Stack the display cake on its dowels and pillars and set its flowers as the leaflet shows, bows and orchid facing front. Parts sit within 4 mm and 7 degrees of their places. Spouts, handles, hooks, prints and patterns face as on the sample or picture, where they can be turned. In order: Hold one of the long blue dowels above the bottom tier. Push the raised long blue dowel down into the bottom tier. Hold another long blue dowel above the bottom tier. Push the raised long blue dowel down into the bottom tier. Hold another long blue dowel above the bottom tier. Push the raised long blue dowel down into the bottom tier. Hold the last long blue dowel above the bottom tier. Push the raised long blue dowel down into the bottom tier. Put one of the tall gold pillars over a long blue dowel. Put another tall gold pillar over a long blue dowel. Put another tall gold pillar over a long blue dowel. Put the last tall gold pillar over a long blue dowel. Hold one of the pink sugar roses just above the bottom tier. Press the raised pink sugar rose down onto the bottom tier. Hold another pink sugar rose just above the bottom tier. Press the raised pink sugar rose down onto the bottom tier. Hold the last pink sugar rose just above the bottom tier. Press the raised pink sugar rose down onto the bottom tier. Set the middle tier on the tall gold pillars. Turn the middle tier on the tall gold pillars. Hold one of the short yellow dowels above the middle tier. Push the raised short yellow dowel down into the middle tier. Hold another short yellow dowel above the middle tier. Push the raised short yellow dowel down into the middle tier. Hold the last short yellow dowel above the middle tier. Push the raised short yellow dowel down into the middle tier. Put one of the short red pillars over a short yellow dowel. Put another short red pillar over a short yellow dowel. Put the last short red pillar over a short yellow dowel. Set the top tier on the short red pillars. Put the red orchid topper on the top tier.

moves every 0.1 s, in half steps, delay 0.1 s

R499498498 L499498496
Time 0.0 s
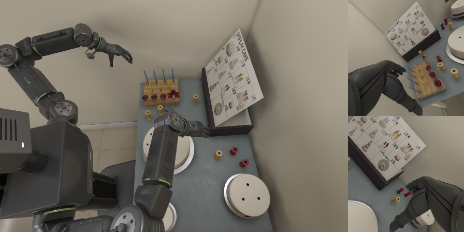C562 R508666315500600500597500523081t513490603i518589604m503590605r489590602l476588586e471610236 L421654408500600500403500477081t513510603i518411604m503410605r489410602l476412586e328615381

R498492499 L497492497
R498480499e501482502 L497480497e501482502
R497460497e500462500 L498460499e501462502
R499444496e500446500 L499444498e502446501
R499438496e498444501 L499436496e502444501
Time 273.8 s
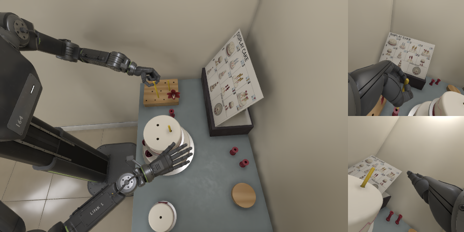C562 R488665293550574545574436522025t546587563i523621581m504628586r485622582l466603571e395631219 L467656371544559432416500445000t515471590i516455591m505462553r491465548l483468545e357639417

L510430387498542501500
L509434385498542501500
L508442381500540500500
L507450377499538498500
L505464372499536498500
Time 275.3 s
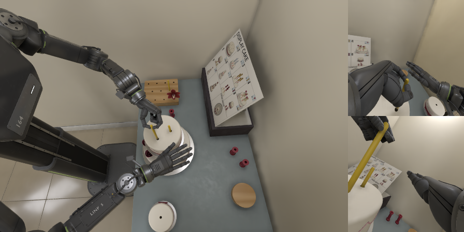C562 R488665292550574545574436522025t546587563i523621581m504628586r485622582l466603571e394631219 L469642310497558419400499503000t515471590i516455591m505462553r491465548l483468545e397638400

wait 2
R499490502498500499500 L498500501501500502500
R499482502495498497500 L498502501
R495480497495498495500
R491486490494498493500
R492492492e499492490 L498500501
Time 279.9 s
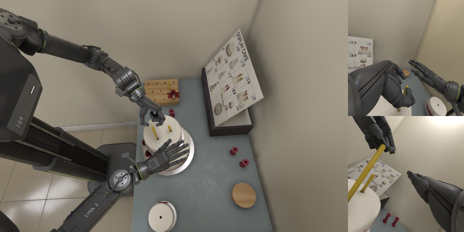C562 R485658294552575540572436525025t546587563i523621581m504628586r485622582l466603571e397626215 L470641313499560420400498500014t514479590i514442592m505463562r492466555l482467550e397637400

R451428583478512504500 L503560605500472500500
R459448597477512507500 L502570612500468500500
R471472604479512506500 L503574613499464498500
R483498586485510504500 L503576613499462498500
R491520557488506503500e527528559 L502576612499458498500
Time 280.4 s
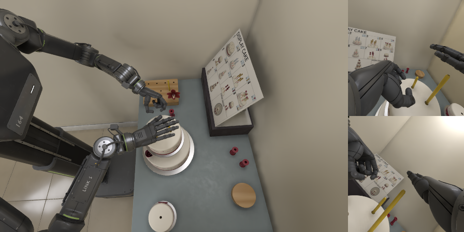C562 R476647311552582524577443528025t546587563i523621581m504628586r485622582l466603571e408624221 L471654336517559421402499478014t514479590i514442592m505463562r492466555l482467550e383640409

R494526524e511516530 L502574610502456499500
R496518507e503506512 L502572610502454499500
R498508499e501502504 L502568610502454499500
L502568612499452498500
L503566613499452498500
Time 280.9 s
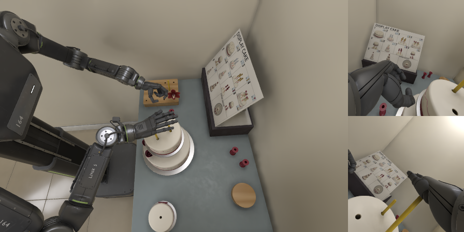C562 R476651316552583519578445528025t546587563i523621581m504628586r485622582l466603571e411628229 L473669360541560431414499449014t514479590i514442592m505463562r492466555l482467550e366644408

L504566615500452500500e461524449
L504562615502454499500e473522449
L504560615502454499500e486520450
L504560617502456499500e497518451
L504560617500460500500e508516454
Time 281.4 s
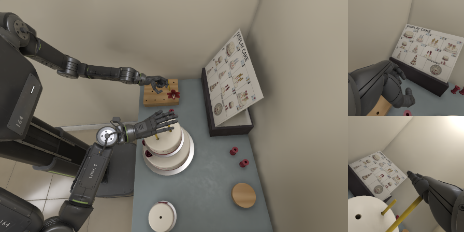C562 R476651316552583520578445528025t546587563i523621581m504628586r485622582l466603571e411628229 L474683386562559448436500423014t514479590i514442592m505463562r492466555l482467550e358649399

L504560617499464498500e520514461
L506560617499466498500e530510467
L505556605500468500500e537508471
L505550584500474500500
L503538553500482500500
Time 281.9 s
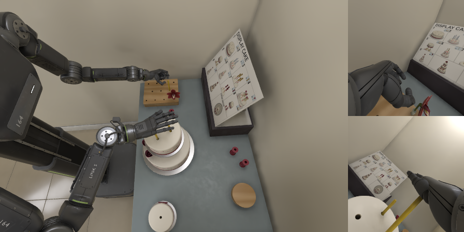C562 R476651316552583520578445528025t546587563i523621581m504628586r485622582l466603571e411628229 L476696411573559465457500410014t514479590i514442592m505463562r492466555l482467550e361651393

L501520527
hold
hold
hold
hold
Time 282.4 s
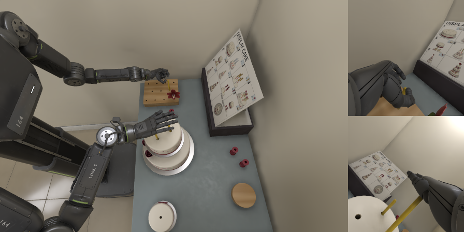C562 R476651316552583520578445528025t546587563i523621581m504628586r485622582l466603571e411628229 L476700416575558469462500408014t514479590i514442592m505463562r492466555l482467550e365651391

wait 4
L499498498
hold
hold
hold
R494516502 L499516496
R492532502 L499532496
R492548502 L499546496
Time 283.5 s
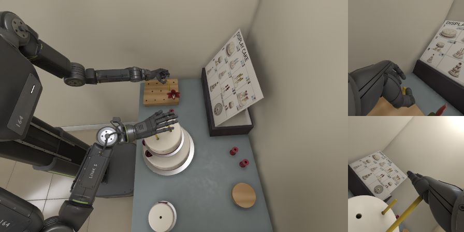C562 R476651316552583520578444528025t546587563i523621581m504628586r485622582l466603571e411628229 L476700416575558469462500408014t514479590i514442592m505463562r492466555l482467550e366651390

R496550499 L499546498
R498554499 L499532498
R501556498e488516510
R503558497e489516512 L499504498
R503558497e489514512
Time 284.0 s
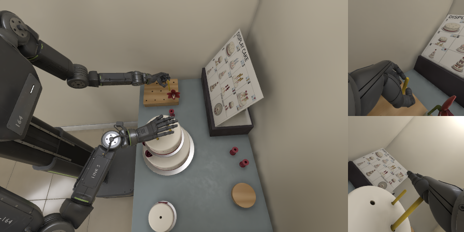C562 R475662317552583519578445529025t546587563i523621581m504628586r485622582l466603571e407632230 L476708416575558469462500408014t514479590i514442592m505463562r492466555l482467550e370652387

R501554498e487516512
R499550498e489516512
R498544499e489516512
R498540499e491514511
R498528499
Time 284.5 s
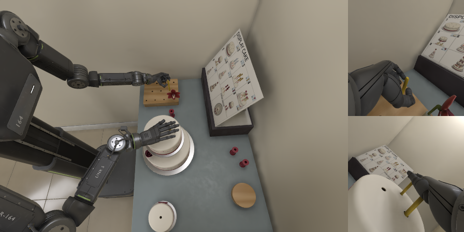C562 R476671317552583519578445529025t546587563i523621581m504628586r485622582l466603571e406634232 L477708416575558469462500408014t514479590i514442592m505463562r492466555l482467550e371652387

hold
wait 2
Ri500499502
Ri500498502
L500500500
Ri500498502
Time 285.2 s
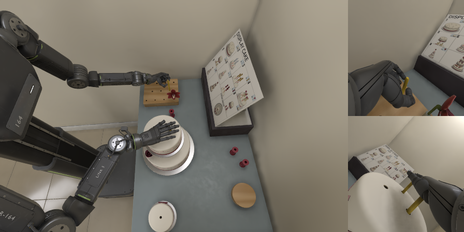C562 R476673317551584519579445529025t546587563i523622580m504628586r485622582l466603571e406635233 L476708416575558469462500408014t514479590i514442592m505463562r492466555l482467550e371652387

Ri500498503
Ri500498503
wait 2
R498496499 Lt501496500i501505500
R499474496
R503444495506500500500 L499500498i501505500
R509420487513498503500i499498502 Lt500497500i500505500
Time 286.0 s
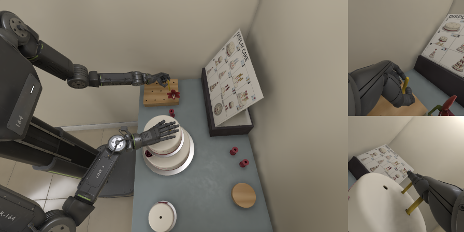C562 R476672317551584519579446529025t546587563i523620582m504628586r485622582l466603571e406635232 L477708416575558469462500408010t514477590i515446592m505463562r492466555l482467550e371652387

R528420467521492509500i500501499e519450451 Li500505500
R547434447529488513500e519438441 Lt500498500i501505500
R558462440527490513500e514444448 Lt500498500i501505500
R551486446524492510500i500500499e505464465 Lt500497500i501505500
R532500466 Lt500499501i500503500
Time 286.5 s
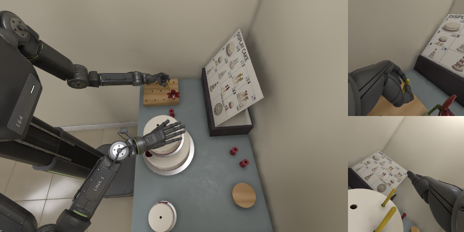C562 R483658310544583534581447525025t546587563i523620582m504628586r485622582l466603571e409625223 L477708416575558469462500408003t515473590i516453592m506463562r492466555l482467550e371652387

Lt500499499i500502498
Lt500496498i500504497m500500498r500500498l501500498
Lt501494497i501506496m500500497
Lr500500498
Lt501493498i501507497m500500497r500500498l501500498
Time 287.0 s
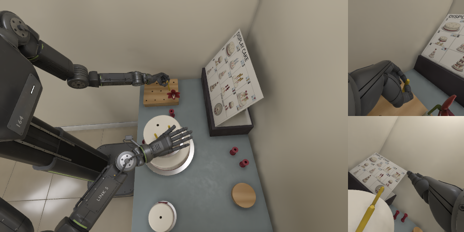C562 R487658306541582539582447524025t546587563i523620581m504628586r485622582l466603571e409623221 L477708416575558469462500408001t515472590i516455591m506463560r492466553l482467548e370652387

R498500499 Lr500500498
R498502499 Lm500500497r500500498l500500498
Lt501494497r500500498l500500498
hold
Lm500500498r500500498l500500498
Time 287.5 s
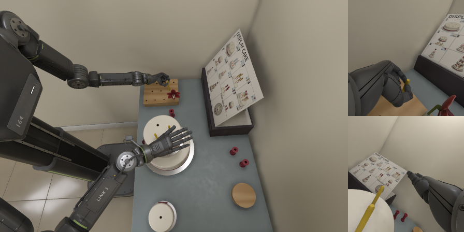C562 R487659306541582539582447524025t546587563i523620581m504628586r485622582l466603571e409623221 L477708416575558469462500408000t514471590i516455592m506463556r492466551l482467546e371652387

L498498501
hold
Lm500499498r500499499l500499499
Ll501501501
Lm500500499l501501501
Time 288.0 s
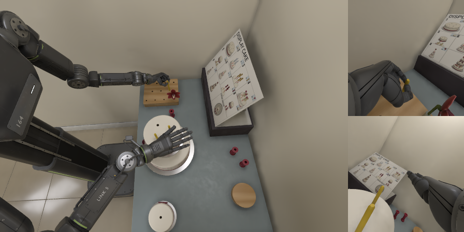C562 R487659306541582539582447524025t546587563i523620581m504628586r485622582l466603571e409623221 L477708416575558469462500408000t514471590i516455592m506463554r492466548l482467544e370652387

hold
Ll501500501
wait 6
L498478501
L498456501
L498440501
L497436497500502500500
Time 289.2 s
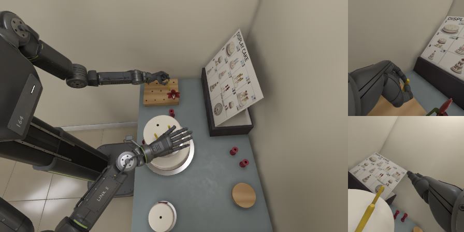C562 R487659306541582539582447524025t546587563i523620581m504628586r485622582l466603571e409623221 L477704416575559469462500407000t514471590i516455592m506462553r492465548l483468545e369652388

L497422488500508500500
L495408474500514500500e463484558
L493394454500520500500
L490390434498524501500
L489392416498528501500
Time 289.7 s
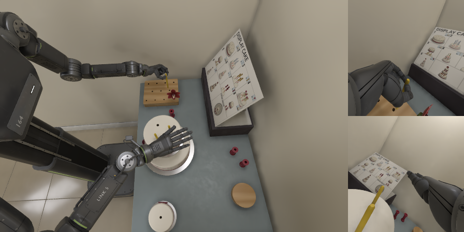C562 R487659306541582539582447524025t546587563i523620581m504628586r485622582l466603571e409623221 L476686411572559464455500411000t514471590i516455592m506462553r492465548l483468545e361650396

L488398406498532501500
L488404399498534501500
L487408394498536501500e505476548
L486412392498538501500e517476545
L485416388498538501500e527478542
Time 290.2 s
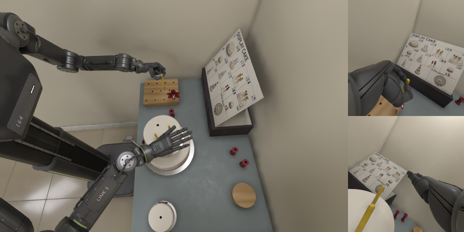C562 R487659306541582539582447524025t546587563i523620581m504628586r485622582l466603571e409623221 L474665390561559448436499423000t515471590i516455592m506462553r492465548l483468545e357645406

L486420385498538501500
L488424383498538501500
L489428380498538501500
L490434378498536501500
L491444374498534501500
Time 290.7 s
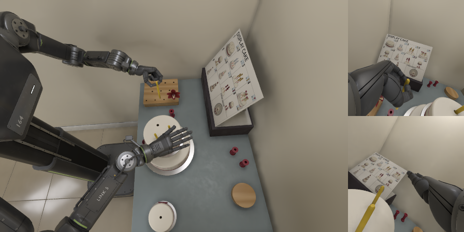C562 R487659306541582539582447524025t546587563i523620581m504628586r485622582l466603571e409623221 L471649364544560433418497443000t515471590i516455592m506462553r492465548l483468545e364643411

L494452369498532501500
L495466364498530501500e571510451
L497476364498528501500
L496492385500522500500
L498504411500518500500
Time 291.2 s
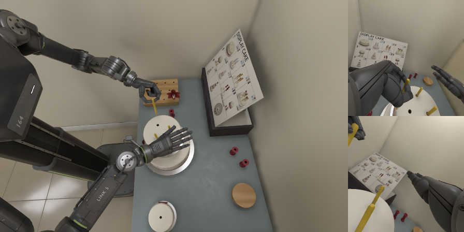C562 R487659306541582539582447524025t546587563i523620581m504628586r485622582l466603571e409623221 L470641336528559424407496463000t515471590i516455592m506462553r492465548l483468545e378645403

L498506449
L498504478
hold
hold
hold
